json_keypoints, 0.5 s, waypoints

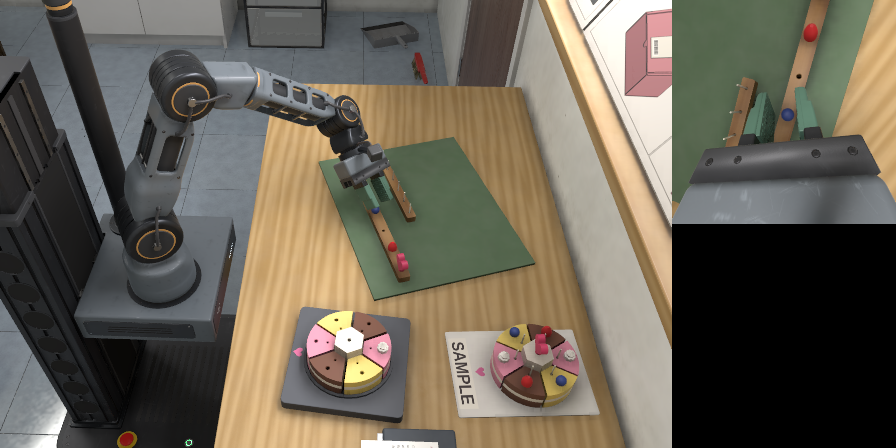R 514 100 63, 47 -53 -71, -75 -66 0, 27. Base. Camera 467 -886 1002, -3 70 -72, 100 4 0
{"arm": {"points": [457.9, 163.5, 148.0, 531.5, 115.1, 63.2, 496.1, 84.1, 63.2]}, "base": [0.0, 0.0, 0.000]}

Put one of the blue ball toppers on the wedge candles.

{"arm": {"points": [457.4, 164.0, 127.0, 531.9, 115.6, 43.0, 496.5, 84.6, 42.6]}, "base": [0.1, 0.0, 0.000]}
